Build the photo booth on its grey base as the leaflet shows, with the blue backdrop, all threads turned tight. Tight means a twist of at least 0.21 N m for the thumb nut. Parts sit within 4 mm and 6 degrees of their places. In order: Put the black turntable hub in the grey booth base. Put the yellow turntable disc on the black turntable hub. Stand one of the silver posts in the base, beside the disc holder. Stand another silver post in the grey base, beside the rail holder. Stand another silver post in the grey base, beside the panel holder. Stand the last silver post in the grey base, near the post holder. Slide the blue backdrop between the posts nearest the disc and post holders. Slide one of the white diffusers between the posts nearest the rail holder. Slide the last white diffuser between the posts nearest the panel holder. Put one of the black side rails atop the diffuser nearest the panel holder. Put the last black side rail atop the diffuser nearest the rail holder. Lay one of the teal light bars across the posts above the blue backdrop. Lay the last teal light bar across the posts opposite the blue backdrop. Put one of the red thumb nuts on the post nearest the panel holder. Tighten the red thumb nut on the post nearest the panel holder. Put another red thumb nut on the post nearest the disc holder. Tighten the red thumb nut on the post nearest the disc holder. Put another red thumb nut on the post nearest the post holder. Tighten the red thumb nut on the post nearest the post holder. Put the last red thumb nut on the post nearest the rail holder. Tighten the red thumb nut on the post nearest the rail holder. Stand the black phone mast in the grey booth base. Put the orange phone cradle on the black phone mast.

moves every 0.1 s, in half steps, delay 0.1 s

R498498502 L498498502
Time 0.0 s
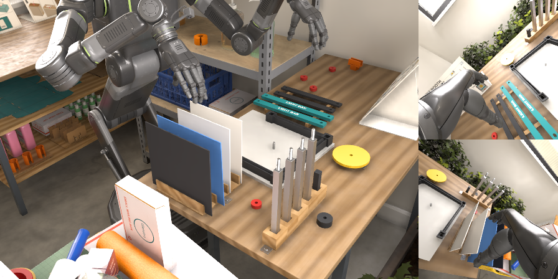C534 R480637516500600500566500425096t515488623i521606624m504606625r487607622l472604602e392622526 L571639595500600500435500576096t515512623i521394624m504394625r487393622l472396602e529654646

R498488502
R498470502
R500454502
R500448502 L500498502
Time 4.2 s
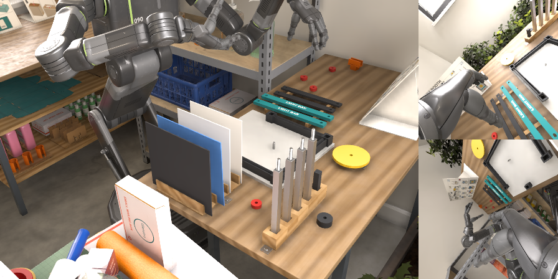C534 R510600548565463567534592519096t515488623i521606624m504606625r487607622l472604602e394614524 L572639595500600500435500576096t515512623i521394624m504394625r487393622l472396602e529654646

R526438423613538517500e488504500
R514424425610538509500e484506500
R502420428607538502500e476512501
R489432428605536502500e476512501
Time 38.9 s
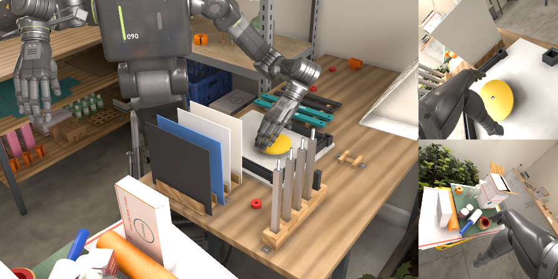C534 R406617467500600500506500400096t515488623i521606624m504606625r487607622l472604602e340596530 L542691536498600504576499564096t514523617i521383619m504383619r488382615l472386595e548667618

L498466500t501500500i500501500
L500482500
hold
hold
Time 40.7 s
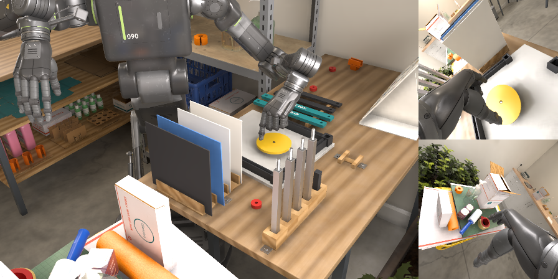C534 R406617467500600500506500400096t515488623i521606624m504606625r487607622l472604602e340596530 L540683532498600503576499565060t515505625i515403626m506456574r490460566l478461560e552665612

L473442402498496500500t500489500i500512500e514484391
L473440402498494500500t500490500i500511500e509480390
L473442402498494500500t500490500i500511500e502474391
L473440402498496500500t500491500i500512500e492470390
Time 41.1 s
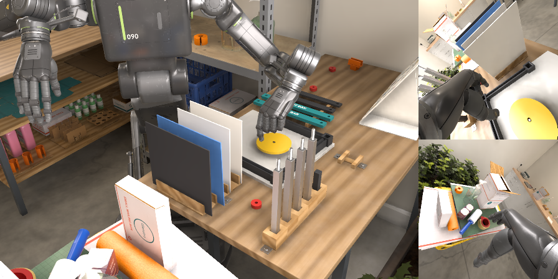C534 R406617467500600500506500400096t515488623i521606624m504606625r487607622l472604602e340596530 L535673513498600503574500567039t515491625i515418626m506456574r490460566l478461560e555662592

L472442404498496500500t500491500i500505500
L470442403498496500500t500492500i500505500
L473442402496494499500t500498499i500506499m500500499
L473440402t500500499i500503500m501500500
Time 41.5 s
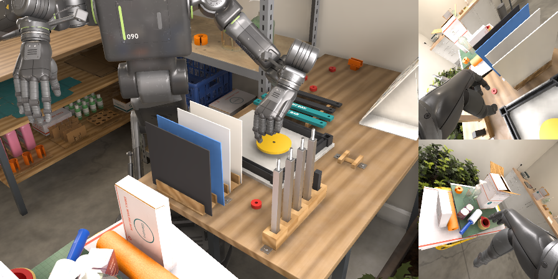C534 R406617467500600500506500400096t515488623i521606624m504606625r487607622l472604602e340596530 L530662494498600503572499569023t515480625i515427626m506456574r490460566l478461560e553655571

L473440402496496499500t500499500i500502500m501500500
L472442404498496498500t501493499i501506499m500500499r500500499l501500499
L477442402498494498500t500501500i500500499m499500500r500500501l501500500
L485442401496494499500t500499500i500498500r500500501
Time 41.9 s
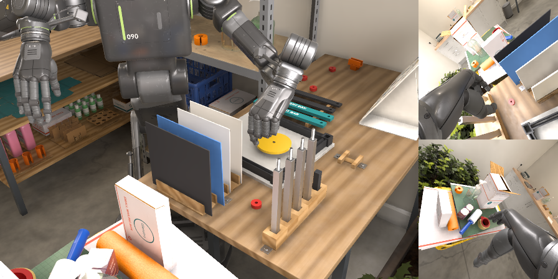C534 R406617467500600500506500400096t515488623i521606624m504606625r487607622l472604602e340596530 L525650474499600502570499571018t515477624i515432625m507457574r490460566l479461560e546644552

L499442399496494499500i499496501m500500501
L513446403
L527454417496496499500
L538464428496496499500
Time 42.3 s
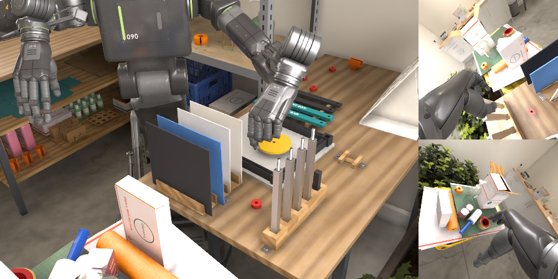C534 R406617467500600500506500400096t515488623i521606624m504606625r487607622l472604602e340596530 L525639454499600501567499574018t515477624i515430626m506457574r490460566l479461560e538627536

L535488450
L522512469
L512524487
L504514497
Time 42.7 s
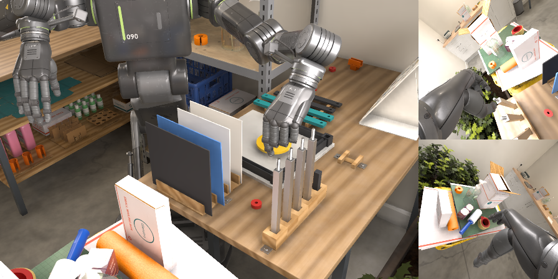C534 R406617467500600500506500400096t515488623i521606624m504606625r487607622l472604602e340596530 L531636442499600500566500575018t515477624i515430626m506457574r490460566l479461560e533610530

hold
hold
hold
hold
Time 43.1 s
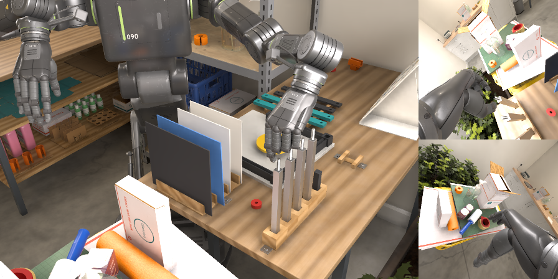C534 R406617467500600500506500400096t515488623i521606624m504606625r487607622l472604602e340596530 L531638442500600500566500575018t515477624i515430626m506457574r490460566l479461560e532610530

hold
L499498504
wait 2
L499500504
L499512504
L499528504
L499538504
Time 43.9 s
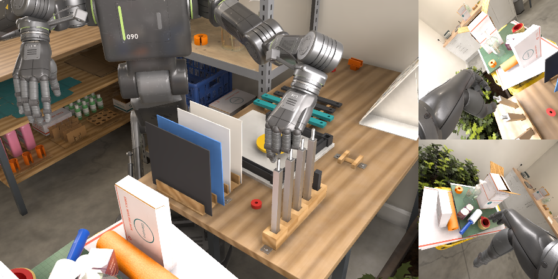C534 R406617467500600500506500400096t515488623i521606624m504606625r487607622l472604602e340596530 L531639442500600500566500575018t515477624i515430626m506457574r490460566l479461560e533611530

L500538502
L500538502500498498500
L500538502t500497500i500504500
L499536504t500495500i500506500
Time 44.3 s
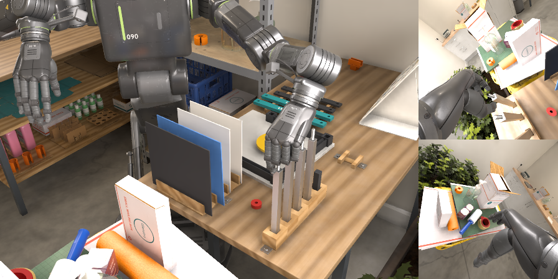C534 R406617467500600500506500400096t515488623i521606624m504606625r487607622l472604602e340596530 L532647442500600500566500575018t515477624i515430626m506457574r490460566l479461560e533616531

L499530504i500506499
L498518502t500496500i501506499
Lt500497500i501505500
Lt500497500i500503500
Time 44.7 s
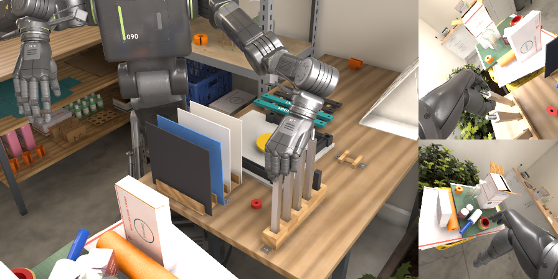C534 R406617467500600500506500400096t515488623i521606624m504606625r487607622l472604602e340596530 L532653442500600500566500576010t515472624i515436625m506457574r490460566l479461560e533620531

L499496504t500497500i500504500
Lt500496500i500504500
Lt500496500i500502500
Lt500491497i501508497m500500499r500500499l500500499
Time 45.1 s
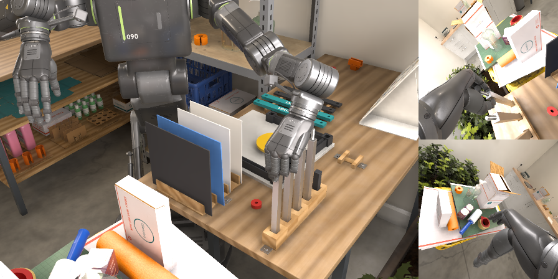C534 R406617467500600500506500400096t515488623i521606624m504606625r487607622l472604602e340596530 L532653442501600500566500575005t515469624i516440626m506457574r490460566l479461560e533620531

Lt501481493i503519492m500500497r500500497l500500497
Lt503474489i505526487
Li505525488m500500497r500500497l501500497
Lt503474489i505526488m500500497r500500497
